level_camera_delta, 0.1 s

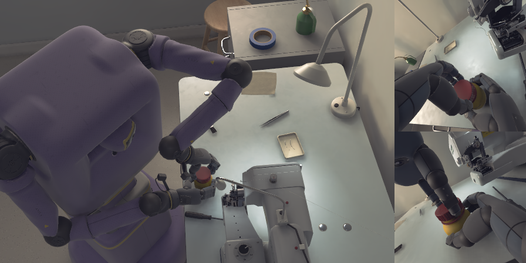R -82 1319 780, 41 39 82, 90 -1 -45, 54, tips 17 5 106, 26 74 106, 7 74 106. L -81 1269 782, -8 100 -4, -88 -9 -47, 44, tips 17 -11 105, 26 -71 106, 7 -71 106. Camera 2111, -6 80 60, 100 8 0

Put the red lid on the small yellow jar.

R500500500500500500485t501525497i500480496m500489498 L499500500502500498499t500502500i500499500m500499500
